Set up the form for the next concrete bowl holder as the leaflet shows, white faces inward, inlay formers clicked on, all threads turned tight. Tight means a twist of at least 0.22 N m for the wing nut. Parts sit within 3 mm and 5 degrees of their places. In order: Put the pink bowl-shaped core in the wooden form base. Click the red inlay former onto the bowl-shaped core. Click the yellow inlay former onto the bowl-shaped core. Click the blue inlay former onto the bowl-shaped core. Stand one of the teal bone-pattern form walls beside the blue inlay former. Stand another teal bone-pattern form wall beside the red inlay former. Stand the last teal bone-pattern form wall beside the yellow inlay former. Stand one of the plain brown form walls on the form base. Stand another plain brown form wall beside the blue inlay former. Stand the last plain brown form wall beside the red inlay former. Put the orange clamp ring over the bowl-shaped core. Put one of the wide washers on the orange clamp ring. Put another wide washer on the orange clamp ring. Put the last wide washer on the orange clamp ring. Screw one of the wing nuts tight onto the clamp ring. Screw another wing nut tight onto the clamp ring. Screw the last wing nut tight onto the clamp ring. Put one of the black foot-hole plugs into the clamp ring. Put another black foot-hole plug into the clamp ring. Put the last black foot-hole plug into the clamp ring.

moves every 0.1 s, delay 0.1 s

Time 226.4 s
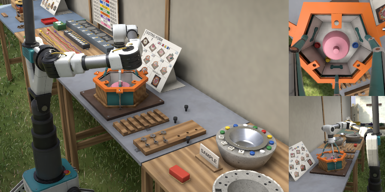C529 R460757772500600499587499451175t500388693i595554695m405554694e476686685

hold
hold
hold
Rt500518506i486493505m514493505
Rt500524506i481490505m518490505
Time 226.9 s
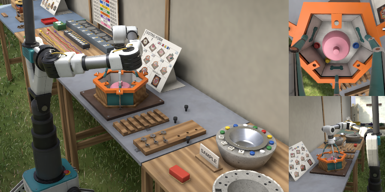C529 R460758772500600499587499451175t500388693i595554695m405554694e476687685

R499497500t500527506i478488505m521487505
R499499500t500517502i486492502m514491502
Rt500513500i489494500m511493500
R498498501t500512500i490494500m511494500
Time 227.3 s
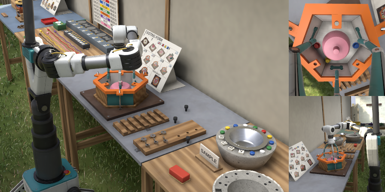C529 R461758772500600500587499451156t500416699i573542700m427542699e476686685

R498488501t500512500i490494500m511494500
R500478498t500513500i490494500m511494500
R509474482500501500500t500513500i490494500m511494500
R519478462500502500500t500512500i490494500m511494500
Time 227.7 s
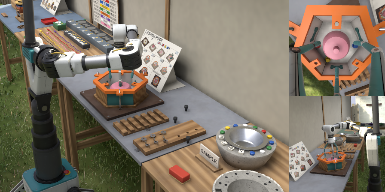C529 R461755772500600500587499451124t500433699i560535700m441534699e476685685

R528485446500504500500t500512500i490494500m511494500e483503440
R533491438500506500500t500512500i490494500m511494500
R534495436500508500500t500512500i490494500m511494500
R535497436500509500500t500512500i490494500m510494500
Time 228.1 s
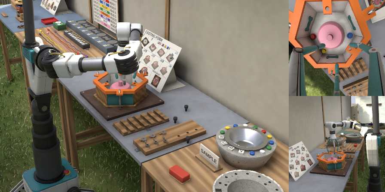C529 R469750757500600500586500448092t500449699i547527700m455526699e472686669

R534499436499510500500t500512500i490494500m510494500
R534499435499511500500t500512500i490494500m510494500
R534500436499511500500t500511500i489494500m510494500e469514452
R535500435499511499500t500505500i489494500m509495500e468512456
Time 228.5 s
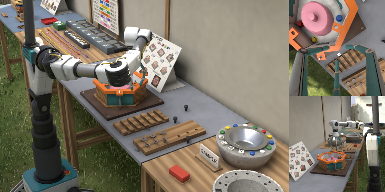C529 R480749736500600500579500439062t500465699i535520700m468519699e463691650

R535501436499511499500t500504500i495498500m504497500
R535502436499511499500i496498500m503498500
R535503436499512500500t500512497i487493496m513493496
R535504436500511500500t500501500i498499500m501500500
